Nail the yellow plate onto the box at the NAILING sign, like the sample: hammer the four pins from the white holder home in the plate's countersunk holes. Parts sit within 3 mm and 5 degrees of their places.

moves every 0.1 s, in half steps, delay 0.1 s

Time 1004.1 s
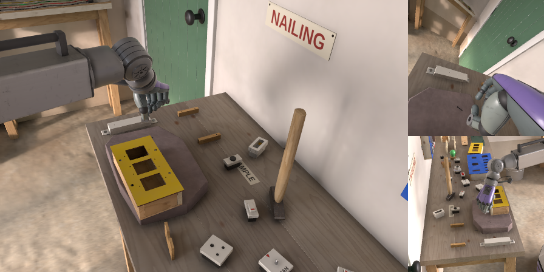C538 R468625424506600493511507599000t517534604i518562605m506536587r491531578l482532570e447572382

R489498462 B513513500
R488498461 B512513500
R486498462 B513513500
R486498462 B513513500
R488498463 B513513500
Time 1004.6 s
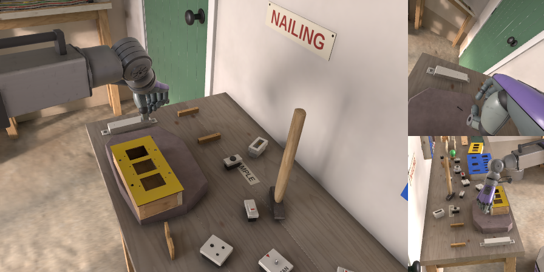C538 R468625424506600493511507599000t517534604i518562605m506536587r491531578l482532570e446572383

R488498463 B513513500
R488496463 B513512500
R488498463 B513512500
R488498463 B512512500
R488498463 B512512500
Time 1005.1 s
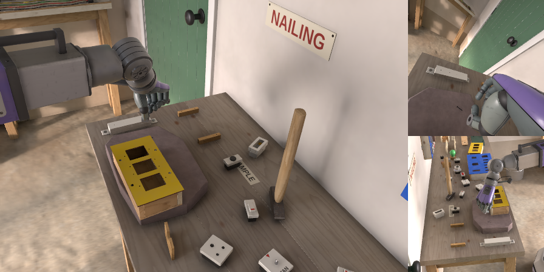C538 R468625424506600493511507599000t517534604i518562605m506536587r491531578l482532570e446572384

R489498466 B512512500
R489498466 B512512500
R489498469 B511511501
R490498467 B510511500
R491498470 B510510500
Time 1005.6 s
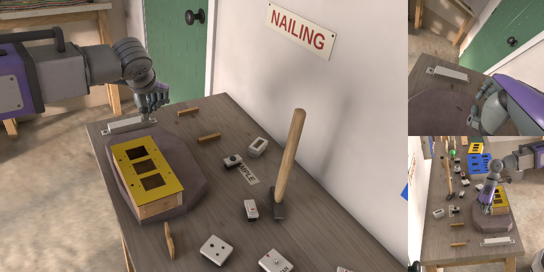C538 R468625424506600493511507599000t517534604i518562605m506536587r491531578l482532570e445572385

R492498473 B510509500
R490498475 B509509501
R492498476 B508509500
R492496476 B508508500
R493498478 B508507500
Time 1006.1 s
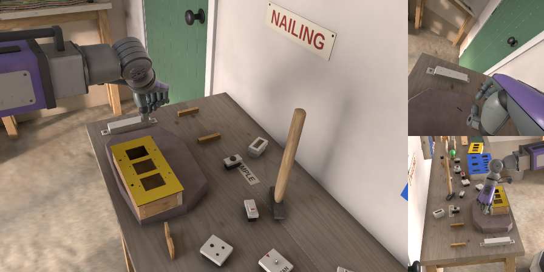C538 R468625424506600493511507599000t517534604i518562605m506536587r491531578l482532570e445571385

R494498480 B507506500
R495498482 B505506500
R495498485 B505505500
R496498488 B504504500
R498498489 B504503500
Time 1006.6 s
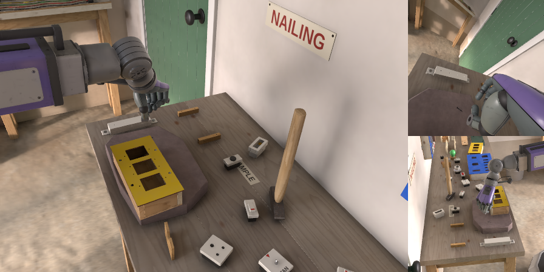C538 R468625424506600493511507599000t517534604i518562605m506536587r491531578l482532570e445571386

R498498489 B503503500
hold
R499500494
hold
hold
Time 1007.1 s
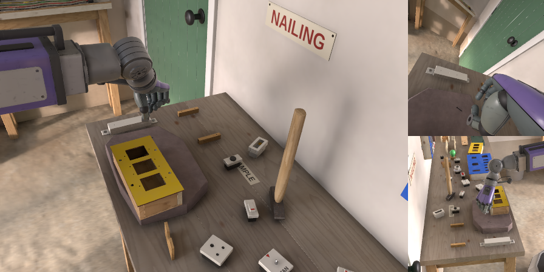C538 R468625424506600492511507599000t517534604i518562605m506536587r491531578l482532570e445571386

hold
R506500502502492501500t500501500
R513502509502482501500t500502499i500499499m500500499r500500499l501500500
R523504515502472504500t501505498i501496498m500499496r500499496l501500497
R528504519502464504500t500501500i500500499m501500500r500500499l500501500
R533504519504460505500t500502499i500498499m500499499r500500499l501500500
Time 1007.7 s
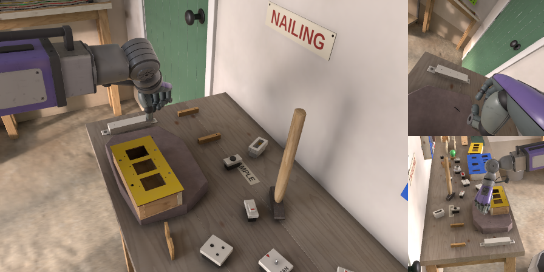C538 R470626425506600494501506600000t517536603i519560604m506536586r491531578l482532570e450572388

R532506521504460505500t500498501i500502501m500501502r500500502l500501502
R532506521504462505500i500501501r500500501
R532506521502462504500
R533504519502462504500m500500501
R530506520501460506500
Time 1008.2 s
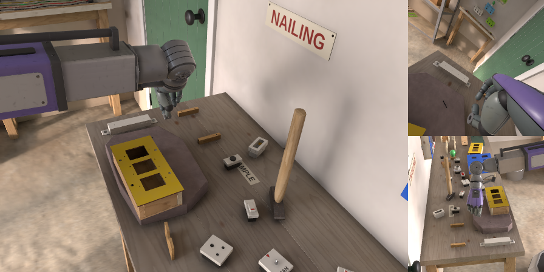C538 R478628431503600498467503594000t518536604i519561604m506537586r492531578l482533570e468574395

R527510518501460503500
R522516517497462501500
R512528510492464495500
R504536505487466491500
R498534499488472490500
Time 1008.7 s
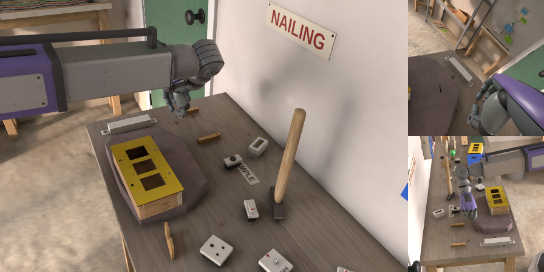C538 R485632436503600497438504578000t517536604i519561604m506536587r492531578l482533570e482578405

R498524499489480491500
R498512499494488494500
hold
hold
hold
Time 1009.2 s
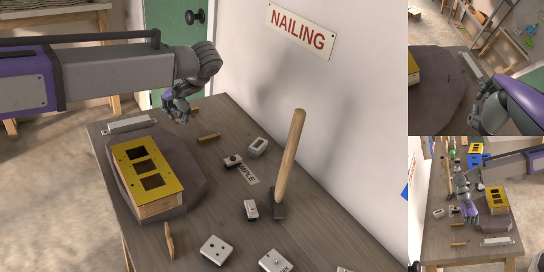C538 R485638436510599491427514567000t517536604i519561604m506536587r492531578l482533570e482581411

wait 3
R494510501500496500500t500496500i499504501
R492522504500492500500t500493500i499507501
R491532506500490500500t500492500i499508501
R492532504500492500500t500494500
R494532501500494500500
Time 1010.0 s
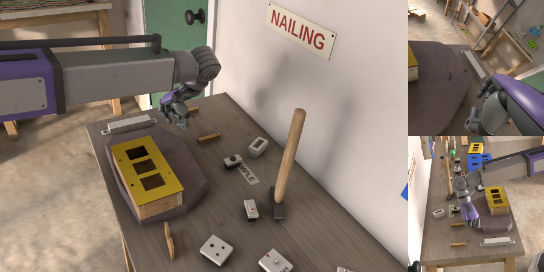C538 R484642437510599491423514563009t517528604i518568605m506536587r492531578l482533570e481584413

R497528498
R498526496
R498520496
R499512497
hold
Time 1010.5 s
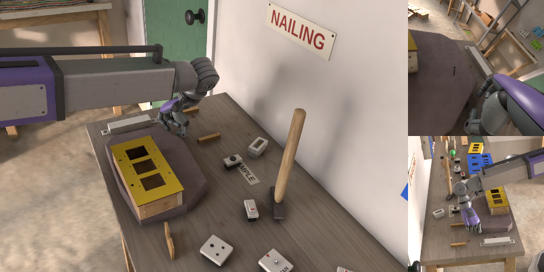C538 R483649437511599491422514561012t518526604i518569605m506536587r492531578l482533570e481591414

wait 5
R499502497
R498508496
R498510496
R499510497
hold
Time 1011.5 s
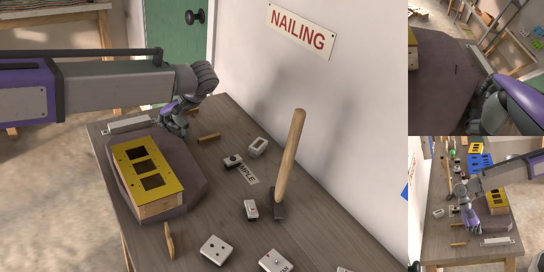C538 R483651437511599491422514561012t518526604i518569605m506536587r492531578l482533570e481593413

hold
R499500497
hold
Ri499501501
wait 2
R500502500
R500504500
R501506498
R501506498
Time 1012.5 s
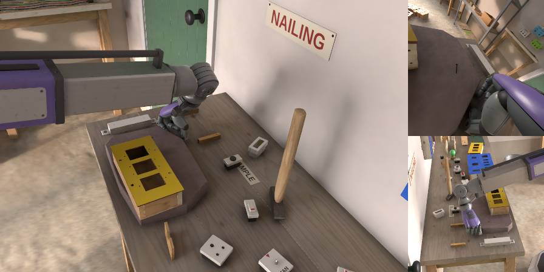C538 R483652437510599491422513561011t518526604i518568604m506536587r492531578l482533570e481593413

hold
Ri499503502
Ri499503503
hold
Ri499504503
Ri499504503
R502504497
R501502498i499505504
hold
R501502498
Ri498505503
R499502497
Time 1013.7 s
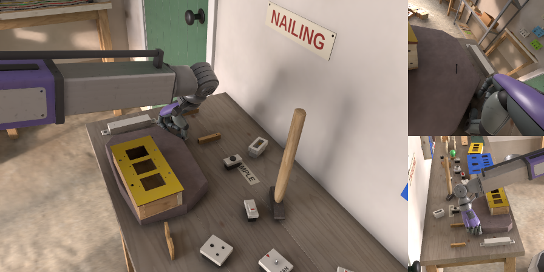C538 R483652437510599491422513561011t518526604i517569606m506536587r492531578l482533570e481593413

Ri498505503
R500502500
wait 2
Rt500503500i500497499
R500502500t500507500i501495499
Rt500510500
Rt500509500i501496499
R499498497i501496499
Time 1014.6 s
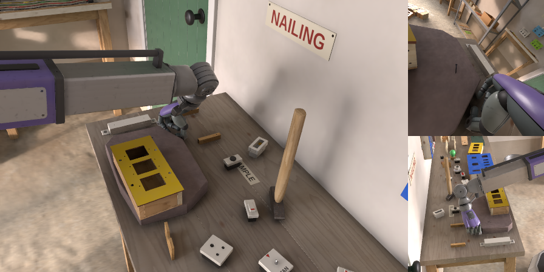C538 R483652437510599491422514561003t518532604i518565605m506536587r492531578l482533570e481593414

Rt500498500i500496499
Rt500498500i500496499
Rt500499500
Rt500500499i500499500
R499498497t500504497i501495497m500499498r500499497l501499499
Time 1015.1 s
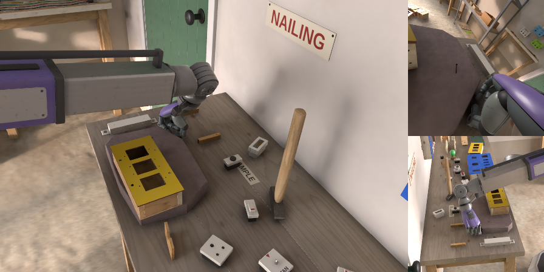C538 R483652437511599491422514561000t518536604i519559604m506536587r492531578l482533570e481593414

Rt500502500i500499500m499500500r500500499l500500501
R499500497t500503499i500498499m500500499r500500499l501500500
R499502497t500500502i500502502m500501501r500500501l500500501
Ri500502501
R501502498t500499501m500500501l500500501
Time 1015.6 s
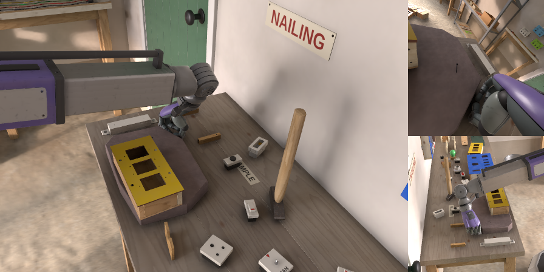C538 R483652437511599491422514561000t518538603i519558603m506536586r492531578l482532570e481594413

hold
R499502497
hold
Ri499501501
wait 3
Ri499501502
R501502498i499502502
hold
Ri499502502
hold
Ri499502503
hold
R501498498i499501502
R501496498
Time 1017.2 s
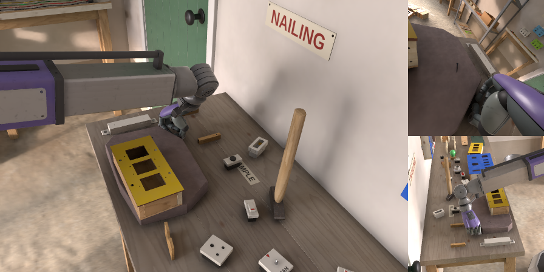C538 R483653437510599491422514561000t518537604i519557603m506536587r492531579l482532571e481594413

R502494497501500498500i500502501
R504494493
R508494488i500501500
R509498487i500500499
R507502490
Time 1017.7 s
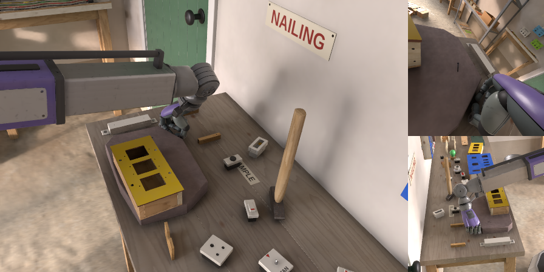C538 R484652436511599491422514562000t518537604i519559605m506536587r492531579l482532571e482593412

hold
hold
R499498497
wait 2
R498500499
R498504499
R499506497
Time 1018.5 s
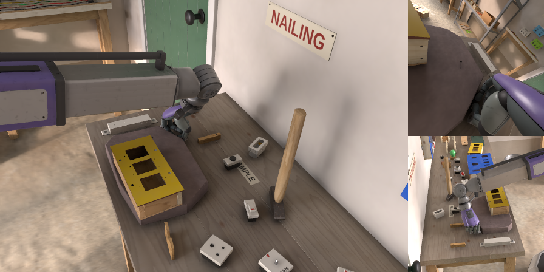C538 R485652435511599491422514562000t518537604i519559604m506536587r492531579l482532571e482594412

R499506497i500500501
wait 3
Ri499502503
R502502497
hold
R502502497i499503503
Ri499503503
R501502498i499503504
hold
R501502498
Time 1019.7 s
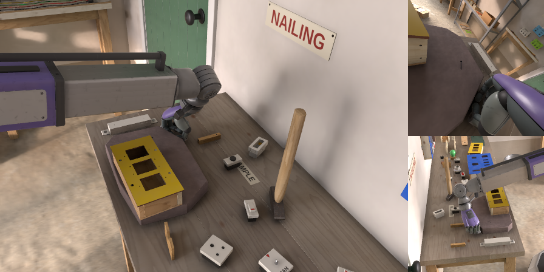C538 R485653435511599491422514562000t518538604i519557603m506536587r492531579l482532571e482594412

Ri499504503
hold
hold
R501502498t500503500i500498500
Rt500505500i501496499
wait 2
R499500497t500500498i500498498r500500499
Rt501506494i501492494m500499497r500499497l501500497
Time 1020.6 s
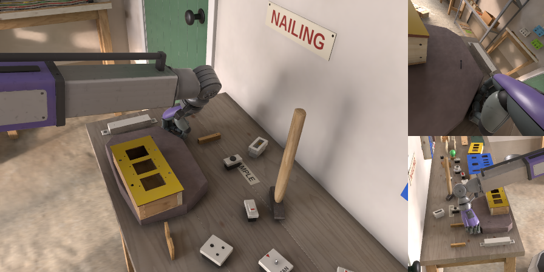C538 R485653435511599491422514562000t518541604i520554603m506536587r492531579l482532571e483594412

R499502497t502512491i503487490m500498496r500499496l502499496
Rt502515490i503486489m500498496r500499496
R499500497m500498496r500499496l502499496
Rt503515490m500498496r500499496l501499496
Ri503487490m500499496r500499496
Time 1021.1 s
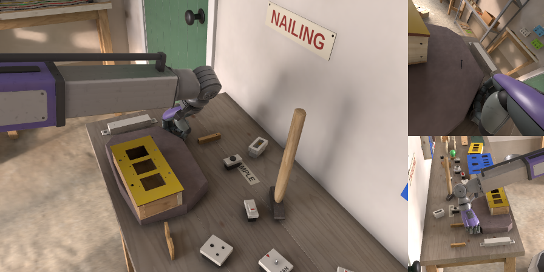C538 R485653435511599491422514562000t517542602i520551601m506534582r492530575l483531566e482594412

Rm500499496r500499496l501499496
Rm500499496r500499496
R499502497m500499496r500499496l501500497
Rm500499496r500499496
Rm500499496r500499496l500501498
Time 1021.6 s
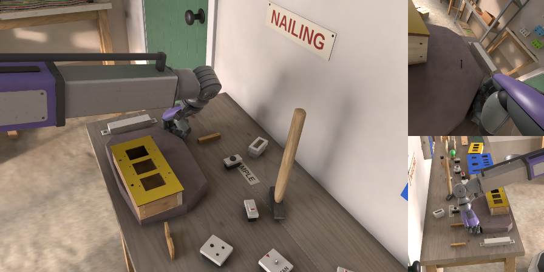C538 R485653435511599491422514562000t517542602i520551601m507532576r492528569l484530560e483594412

R497500501r500500496
R494500501m500500497l500501499
R493502503l500501499
R493502503m500501498r500501498
R493502503t503516489m500501498r500501498
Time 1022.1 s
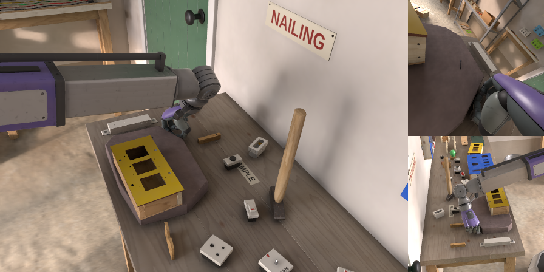C538 R484653435511599491422514562000t517542603i520551601m507532571r492528565l483531557e482594412

R493502503r500501498
R493502503
R495502504
R496502502
Rt503515490i503488490
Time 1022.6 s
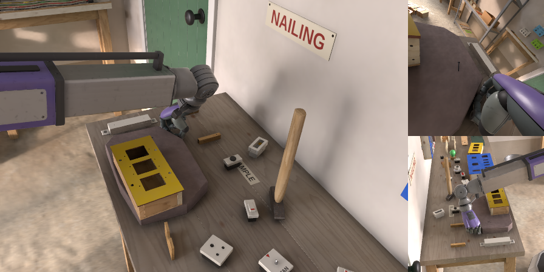C538 R483653437511599491422514562000t517542602i520551601m507533570r492529564l483531556e481595413

Rt503514491i503488491m500500501
R498500499t503514491i503488490l501500501
Rt503515490i503487490
hold
hold
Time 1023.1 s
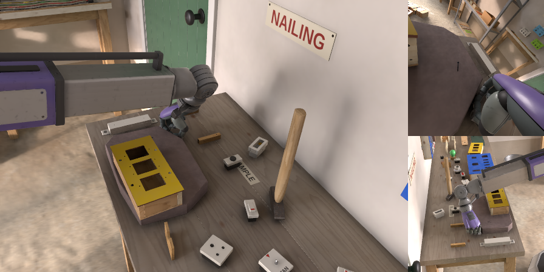C538 R483653437511599491422514562000t517542602i520551601m507532570r492529564l483531556e481595413

R499498497t502507497i501496497m500500503r499500504l501499505
R499496497t500498501i499503501m500502511r500499506l500499507
R501492498t501494503i499506502m500501508r499501509l499500507
R500488500t500491501i498508502m500500508l499501505
R502484501t501494501i499506502m500501506r499502505
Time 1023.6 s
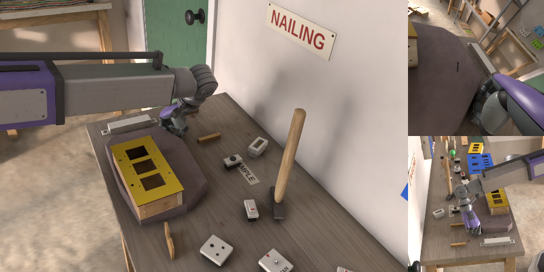C538 R483653437511599491422514562000t517540603i520554602m507533578r492529571l483530562e481594413

R502482501t500497500r500502505l500502507
R502482501t501501500
R502486501t500501500i500501500m499501502
Rm499501502
R499496497m500501502l500500501
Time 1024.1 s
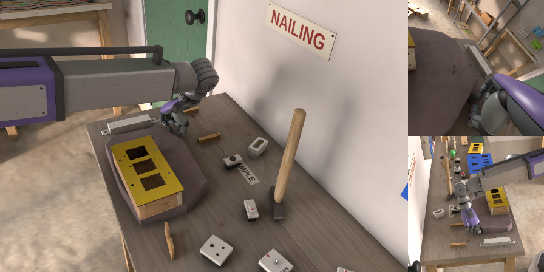C538 R483649438511599491422514561000t518535604i519560604m507534584r492532578l482532570e481591414

Rm500502502
hold
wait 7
R496504495495502504500
R493508493490502508500
R490512493489502509500
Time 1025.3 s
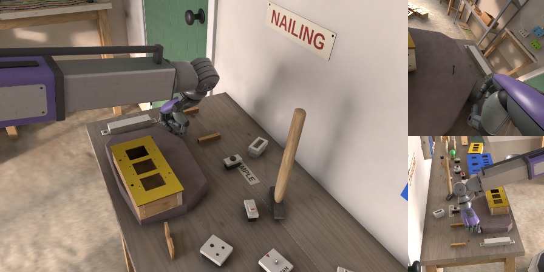C538 R483649437510599490423514562000t518535604i519560604m506537587r492532578l482532570e481591414

R492510495490502508500
R494506494494502506500
R498502496
hold
hold
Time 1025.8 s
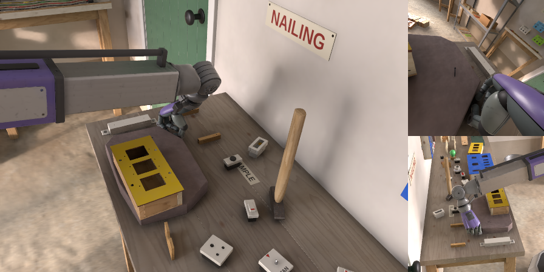C538 R481652436504599484423514562000t518535604i519560604m506537587r492532578l482532570e483594416

hold
R499500497
R499504497
R499506497
R500506500
hold
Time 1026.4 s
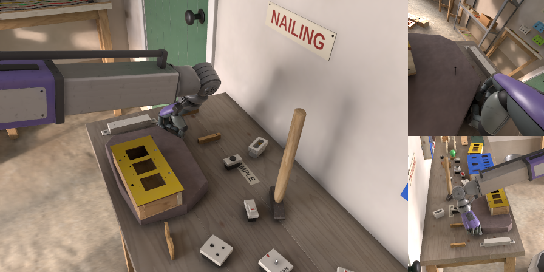C538 R481653436504599484423514562000t518535604i519560603m506537587r492532578l482532570e483595416

hold
Ri499502502
Ri499502503
hold
hold
Ri499503503
R502502497
Ri499504504
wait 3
R501502498
Ri498504503
hold
hold
Rt500501500i500500501
Rt500503498i500497498m500499498r500499498l500500499
Rt500506497i501494497m500498496r500499496l501499497
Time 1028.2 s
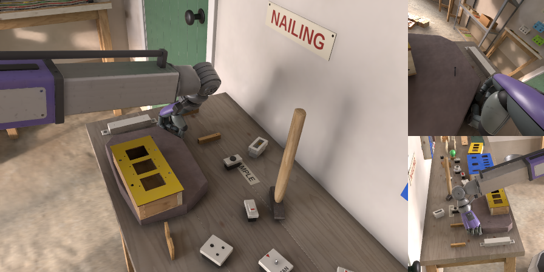C538 R481653436504599484423514562000t518536604i519559604m506537587r492532578l482532570e483595416

Rt501508496i502492496m500498496l501499496
Ri501495497m500498496r500499496l502499496
Rt500497502i499504502m500501503r499501502l500501502
R499500497m500502504l500501502
R499502497m500501503
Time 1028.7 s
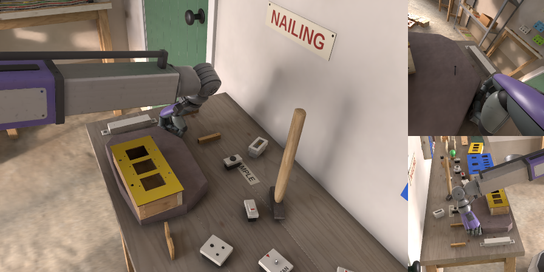C538 R482653436504599484423514562000t518541601i520554601m506534583r492531575l483531566e483595416

Rt500498502m500501501r500500501l500501502
R499504497
Ri500503502
Rt499498503i499503503l500500501
Rl500500501
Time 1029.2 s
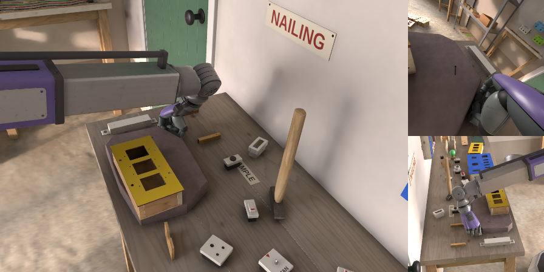C538 R482653436504599484423514562000t518539602i519556602m506536586r491532578l482533569e483595416

Rt500497503i499504503
Rt500497504l500500501
Rt500496504
Ri499505503
hold
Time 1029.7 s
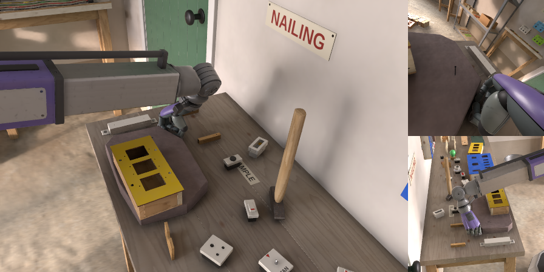C538 R482653436504599484423514562000t517540603i519557603m506536586r491532579l482532570e483595416

Rt500495504
hold
Ri499505503
hold
Ri498505504
